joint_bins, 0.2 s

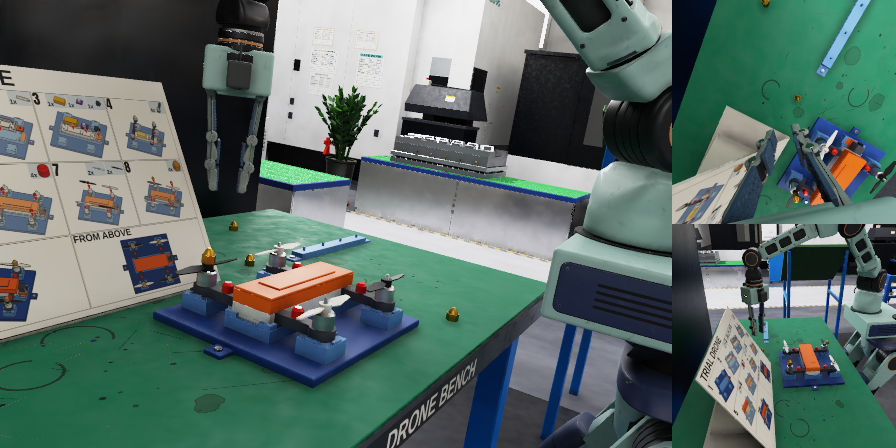R joints -41 44 -42 83 31 66 43, 571 148 144, -1 1 -100, -75 -67 1, 28. Torso joints 345. Base. Camera -10 855 287, 47 -86 -21, -85 -50 13

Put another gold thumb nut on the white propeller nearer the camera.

154 141 135 111 129 129 102 51 128 128 128 128
